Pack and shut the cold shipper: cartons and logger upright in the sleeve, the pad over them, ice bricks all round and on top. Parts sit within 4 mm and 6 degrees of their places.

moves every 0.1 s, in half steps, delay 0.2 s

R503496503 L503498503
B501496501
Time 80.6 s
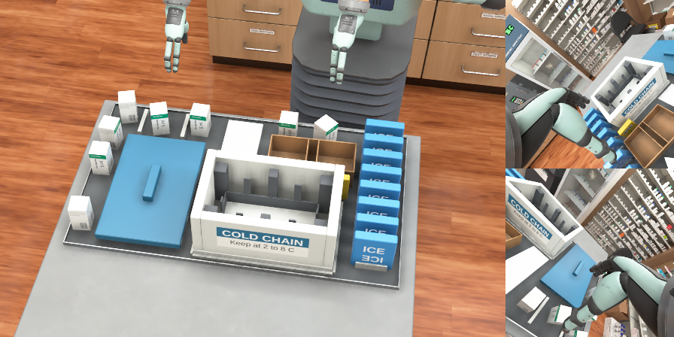C549 R452825615500600500478500402081t513490603i518589604m503590605e431795706 L541801580500600500522500598081t513510603i518411604m503410605e621767602

B503486503
L499496501 B506473506
B509460508
B511450510
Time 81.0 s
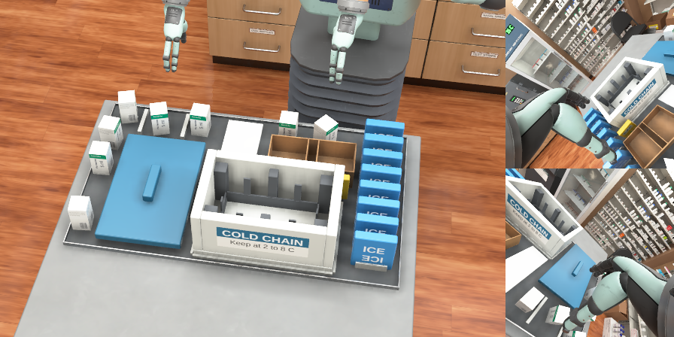C549 R451825614500600500478500402081t513490603i518589604m503590605e429795706 L540801580499600500522500598081t513510603i518411604m503410605e618767603

B513444511
B514442512
B513443512
B512447511
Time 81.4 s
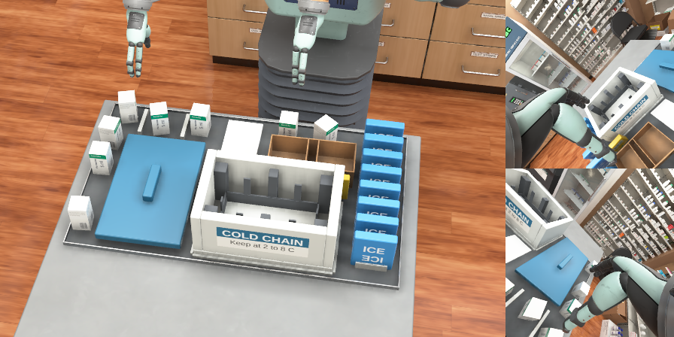C549 R425826610501600500482500402081t513490603i518589604m503590605e401795700 L514801579501600500518500598081t513510603i518411604m503410605e594767604

B510456509
B507466507
B504479504
B502492501
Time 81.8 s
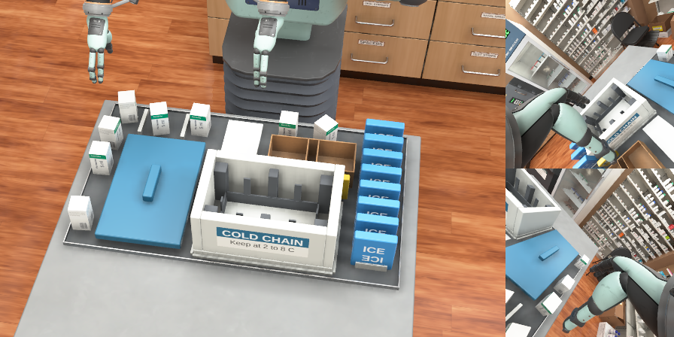C549 R407826606501600500485500401081t513490603i518589604m503590605e380794695 L497801577501600500515500599081t513510603i518411604m503410605e577767605

hold
hold
hold
hold
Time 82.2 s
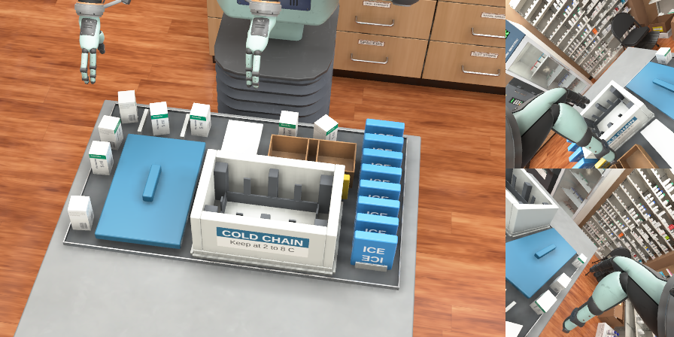C549 R407825606500600500485500401081t513490603i518589604m503590605e378794695 L498801577500600500515500599081t513510603i518411604m503410605e576767605

hold
hold
hold
hold
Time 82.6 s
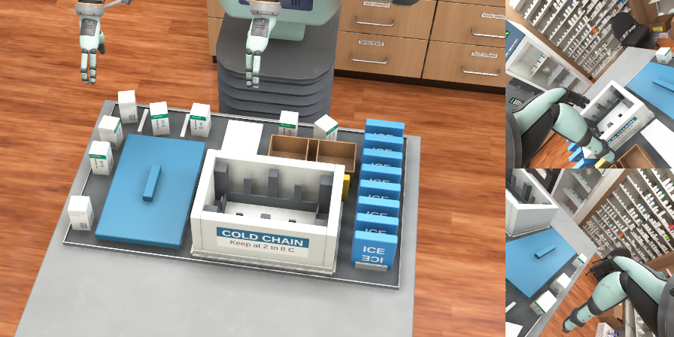C549 R405826605501600500485500401081t513490603i518589604m503590605e378795695 L496801577500600500515500599081t513510603i518411604m503410605e575767605

L514508504500508500500t500497501i500503501m500503500
L515520505499516499500t500492501i500509501m500509500
L520532504496524498500t500488501i500511501m500512500
L525540504496532498500t500488500i500512500m500512500
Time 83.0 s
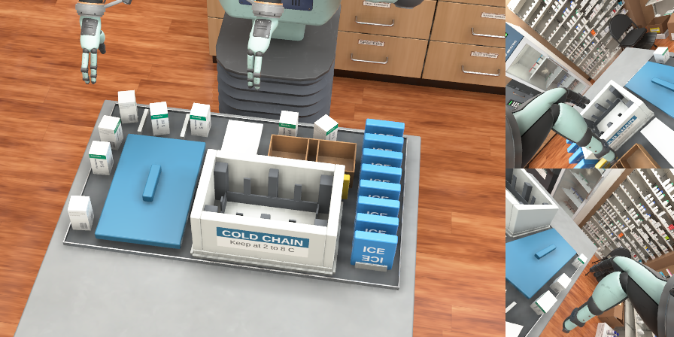C549 R406825605500600500485500401081t513490603i518589604m503590605e378795695 L498804578501600500521500598081t513507604i518415605m503414605e577770604

L529544506497534497500t500489500i500511500m500512500
R503496503 L529544506497534497500t500489500i500511500m500512500
L529544506497536497500t500494500i500503500m500502500
L529544506496536498500t501481498i500511499m500506499
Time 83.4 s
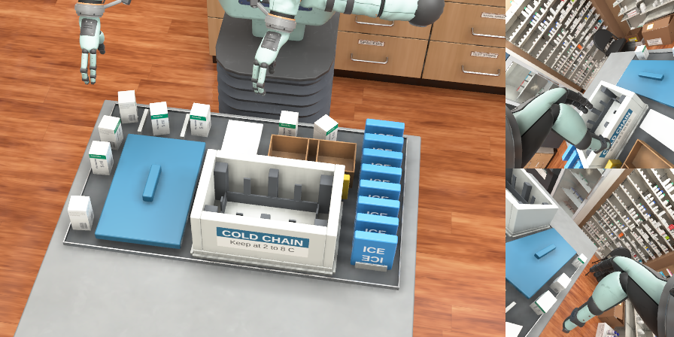C549 R406825605501600500485500401081t513490603i518589604m503590605e378795695 L503813578502600496544502590051t513493605i518430606m503429605e587781601

L529544506496536498500t500497500i500503500m500503500
L529546506497534497500t500490499i500508499m500506499
L529546506497534497500t499505500i500498500m500501500
L529544506497536497500
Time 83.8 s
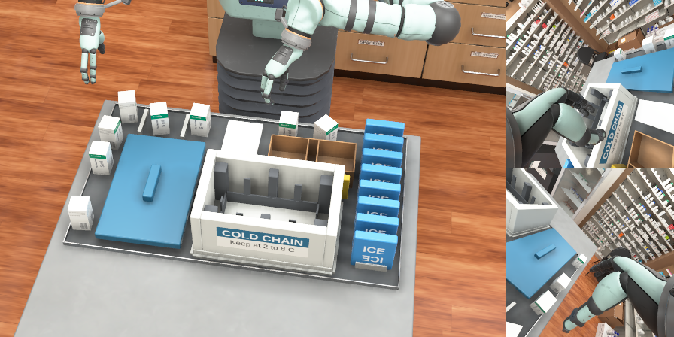C549 R406825605501600500485500401081t513490603i518589604m503590605e378795695 L509824579503600493567504574035t513483604i518436605m504434605e598793602

L529544506497536497500e538560512
L531546504497536497500e542558516
L531546504497534497500
L529544506496534498500
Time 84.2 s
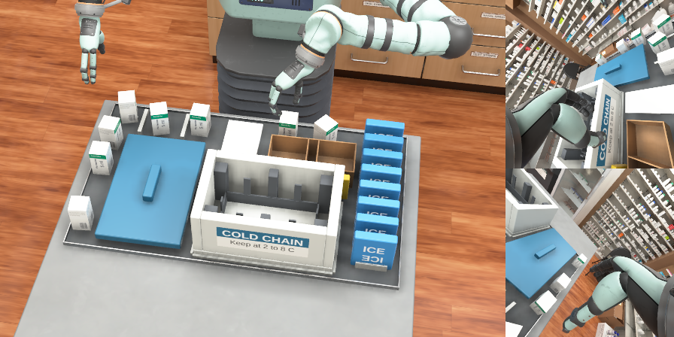C549 R406825605501600500485500401081t513490603i518589604m503590605e378796695 L515833580502599490583504556039t512486604i518435605m504434605e605802604

L528544507496536498500
L529544506497536497500
L529546506497536497500
L529546506497536497500
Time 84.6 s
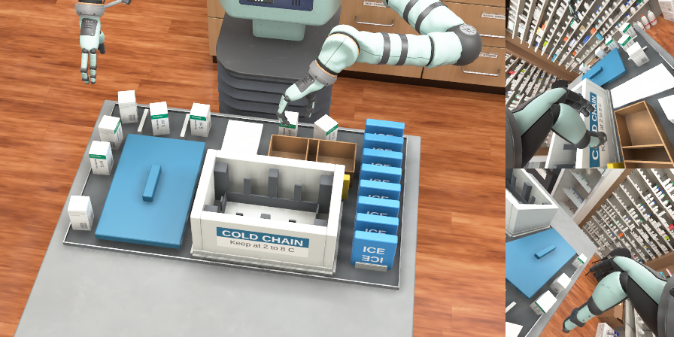C549 R406825605500600500485500401081t513490603i518589604m503590605e378795695 L522845581501599487596503528040t512487604i518435605m504434605e614814609

L529544506496534498500
L528544504496534498500
L528548504496534496500
L525550504496530496500
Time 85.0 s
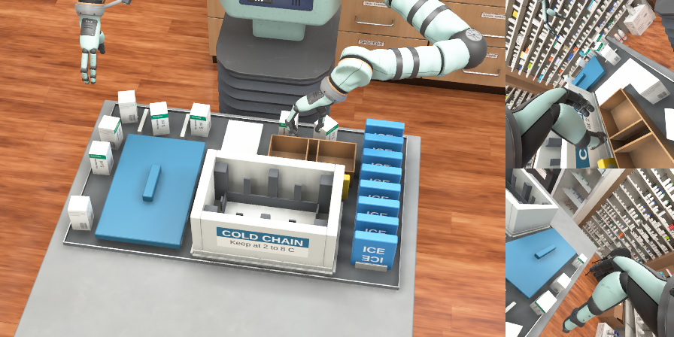C549 R406825605500600500485500401081t513490603i518589604m503590605e378795695 L528855581498599484600502502040t512487604i518435605m504434605e619821614

L515546505499520499500
L508538503499510499500
L503520503
L501504501
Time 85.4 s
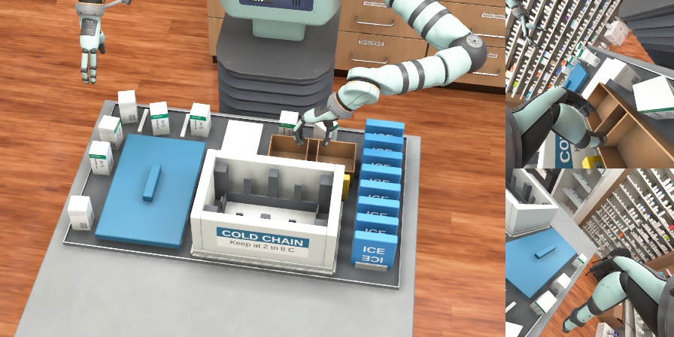C549 R406825605500600500485500401081t513490603i518589604m503590605e378795695 L531866582497598483599500486040t512487604i518435605m504434605e620827617

hold
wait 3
L503494503
hold
hold
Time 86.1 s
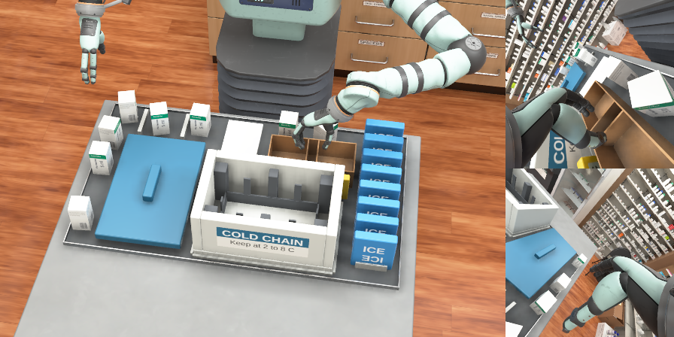C549 R406825605500600500485500401081t513490603i518589604m503590605e378795695 L531867582498598483599500486040t512487604i518435605m504434605e620827617

hold
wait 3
L499510501
L496522501
L496528501
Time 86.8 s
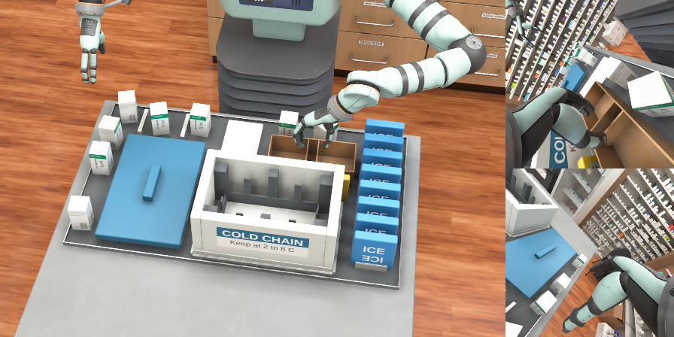C549 R406825605500600500485500401081t513490603i518589604m503590605e378795695 L531868582498598482599500486040t512487604i518435605m504434605e620827617

L499528501
L500524503
L503518503
L503510503
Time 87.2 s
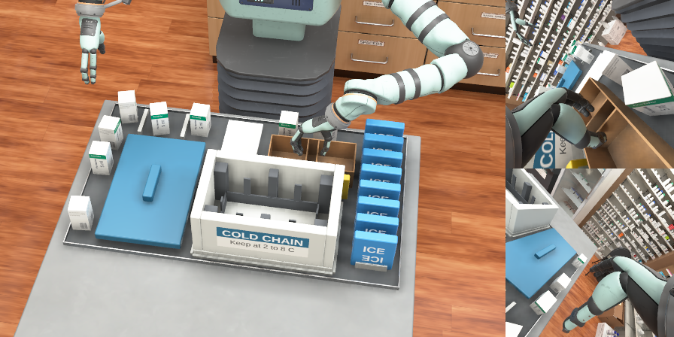C549 R406825605500600500485500401081t513490603i518589604m503590605e378795695 L530874582498598483599500486040t512487604i518435605m504434605e619831617

hold
hold
L501498501
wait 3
Lt500495500i500505500m500504500
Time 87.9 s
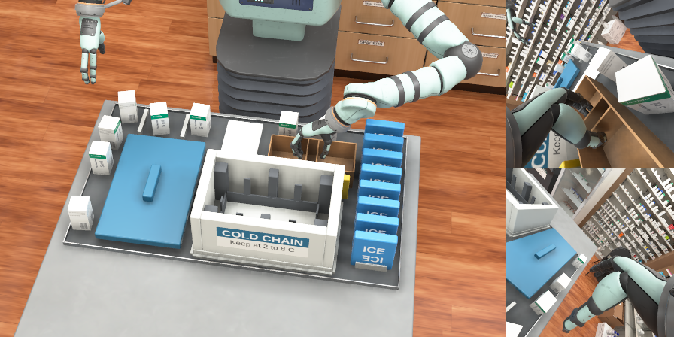C549 R406825605500600500485500401081t513490603i518589604m503590605e378795695 L530876582497598483599500486040t512487604i518435605m504434605e619832618

hold
Li500505500m500504500
Lt500496500i500505500m500504500
Li500505500m500504500
Lt500497500i500505500m500504500
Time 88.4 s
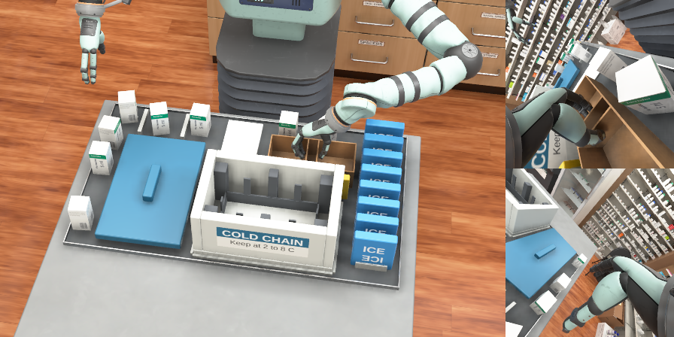C549 R406825605500600500485500401081t513490603i518589604m503590605e378795695 L530876582498598483599500486030t512482604i518440605m504439605e619832618

Lt500499500i500501500m500504500
Lt500501500i500499500m500504500
Lm500504500
Lt501494499i500505499m500501500
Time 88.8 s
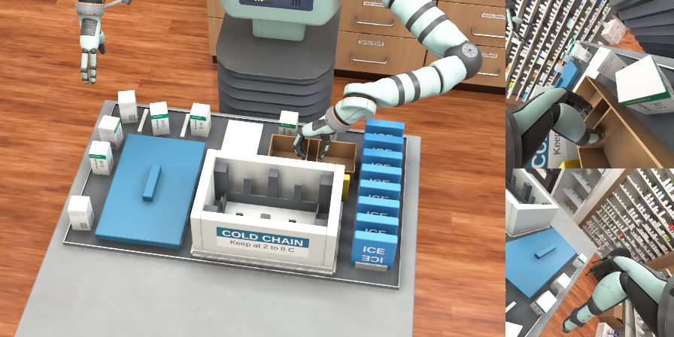C549 R406825605500600500485500401081t513490603i518589604m503590605e378795695 L530876582498598483599500486026t512482604i518442605m504443605e619832618

Lt501486497i500509498m500501499
Lt502481496i500512497m500503499
Lt501484496i499510497m500504498
Lt501484496i499511497m500505498
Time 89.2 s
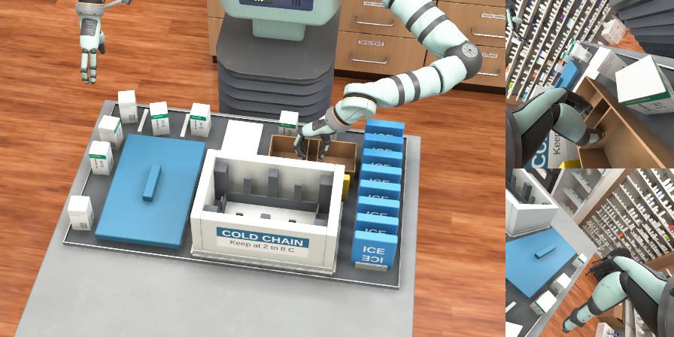C549 R406825605500600500485500401081t513490603i518589604m503590605e378795695 L530876582498598483599500486024t513480604i518444605m504443605e619832618

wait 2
L500474503
L501448501
L501424501
L501406501
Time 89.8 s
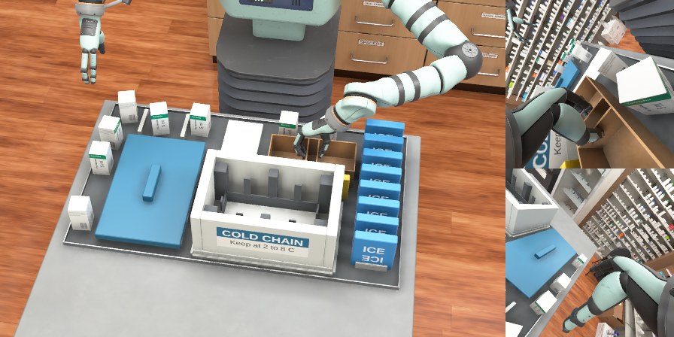C549 R406825605500600500485500401081t513490603i518589604m503590605e378795695 L530872582498598482599500486023t512480604i518444605m503443605e619829617

L500396500
L497396497
L488402481499500501500
L476414462
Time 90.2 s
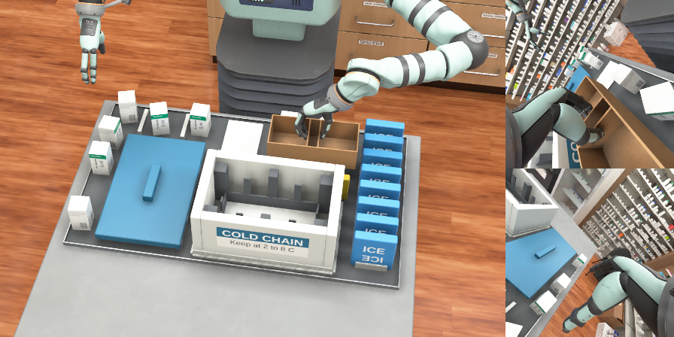C549 R406825605500600500485500401081t513490603i518589604m503590605e378795695 L530855582498598482599500486023t512480604i518444605m503443605e619820615

L465440440496502501500
L454464423491502502500
L449482417491500502500
L448490415490500501500
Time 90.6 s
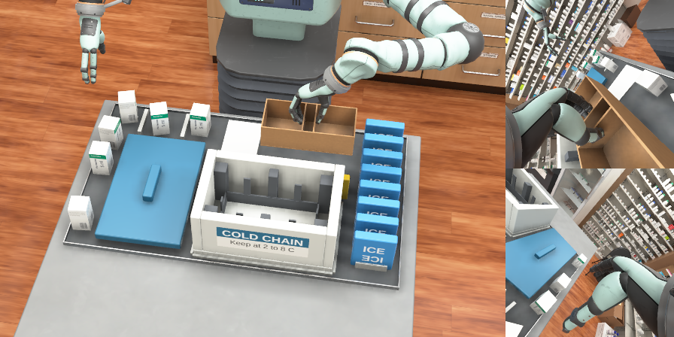C549 R406825605500600500485500401081t513490603i518589604m503590605e378795695 L524836571497598480599500485023t512480604i518444605m503443605e608811605

L448494415490500501500
L448498415489500502500
L452506420489500502500
L458514430490500501500
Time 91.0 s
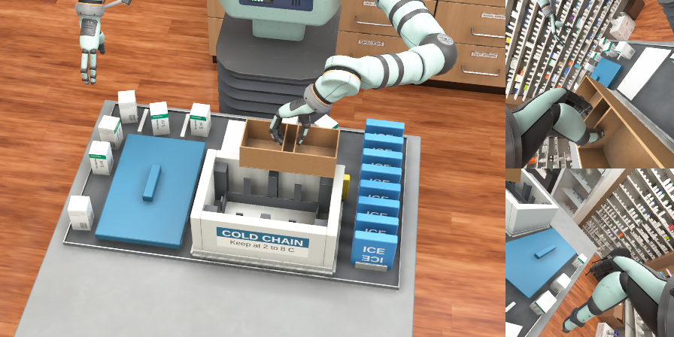C549 R406825605500600500485500401081t513490603i518589604m503590605e378795695 L512834552496597475599500485023t512480604i518444605m503443605e590811598

L474526456
L491532481
L502522496
hold
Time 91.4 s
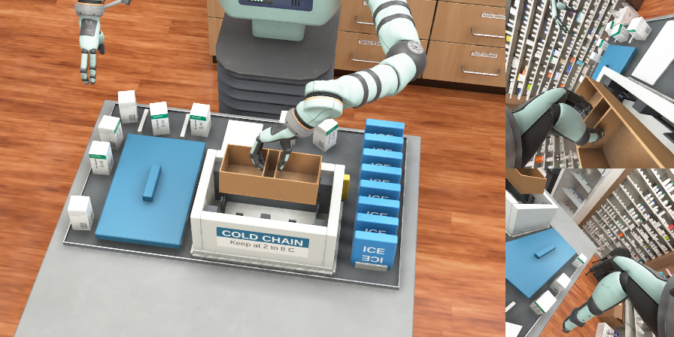C549 R405826605500600500485500401081t513490603i518589604m503590605e378796695 L504839539495596471599500484023t512480604i518444605m503443605e579814595

hold
hold
hold
hold
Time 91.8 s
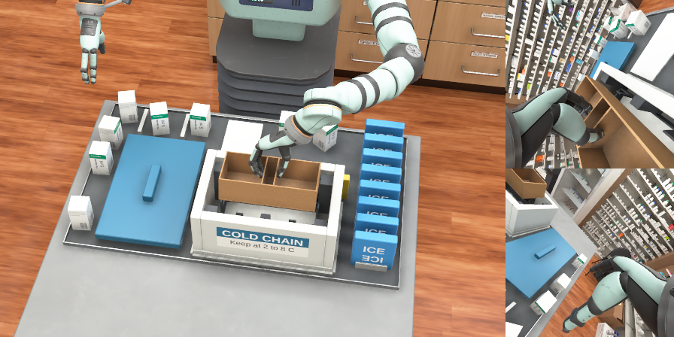C549 R406825605500600500485500401081t513490603i518589604m503590605e378796695 L504840538495595470599500484023t512480604i518444605m503443605e579814595

hold
hold
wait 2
L503498503
hold
